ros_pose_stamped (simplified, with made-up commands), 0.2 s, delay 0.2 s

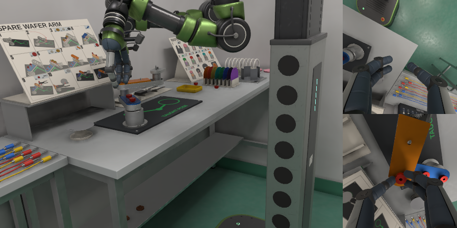R 532 162 163, -2 1 -100, -95 31 2, 15, tips 0 -17 144, 12 16 146, -12 15 146. L 262 462 229, 0 -1 -100, -37 93 -1, 31, tips 0 25 145, 12 -24 146, -12 -24 146. Base. Camera -381 1113 403, 55 -78 -30, -82 -57 -6
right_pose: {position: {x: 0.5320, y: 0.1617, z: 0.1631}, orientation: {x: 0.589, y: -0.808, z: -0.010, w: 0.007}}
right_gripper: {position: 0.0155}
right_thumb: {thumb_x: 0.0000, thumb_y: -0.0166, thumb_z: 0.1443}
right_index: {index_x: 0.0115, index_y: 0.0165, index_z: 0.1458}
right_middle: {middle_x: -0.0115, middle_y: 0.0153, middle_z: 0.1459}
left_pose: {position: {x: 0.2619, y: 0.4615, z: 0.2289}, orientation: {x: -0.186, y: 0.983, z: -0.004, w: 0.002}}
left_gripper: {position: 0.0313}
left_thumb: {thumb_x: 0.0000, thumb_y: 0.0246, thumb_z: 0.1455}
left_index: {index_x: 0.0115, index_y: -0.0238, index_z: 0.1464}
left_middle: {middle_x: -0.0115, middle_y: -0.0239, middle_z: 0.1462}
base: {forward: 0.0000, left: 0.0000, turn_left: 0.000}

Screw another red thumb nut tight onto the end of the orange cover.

right_pose: {position: {x: 0.5324, y: 0.1611, z: 0.1622}, orientation: {x: 0.064, y: -0.998, z: -0.006, w: 0.007}}
right_gripper: {position: 0.0005}
right_thumb: {thumb_x: 0.0000, thumb_y: -0.0083, thumb_z: 0.1414}
right_index: {index_x: 0.0115, index_y: 0.0094, index_z: 0.1435}
right_middle: {middle_x: -0.0115, middle_y: 0.0084, middle_z: 0.1433}
left_pose: {position: {x: 0.2618, y: 0.4613, z: 0.2291}, orientation: {x: -0.186, y: 0.983, z: -0.004, w: 0.001}}
left_gripper: {position: 0.0310}
left_thumb: {thumb_x: 0.0000, thumb_y: 0.0248, thumb_z: 0.1455}
left_index: {index_x: 0.0115, index_y: -0.0242, index_z: 0.1463}
left_middle: {middle_x: -0.0115, middle_y: -0.0246, middle_z: 0.1461}
base: {forward: -0.0001, left: -0.0001, turn_left: 0.000}
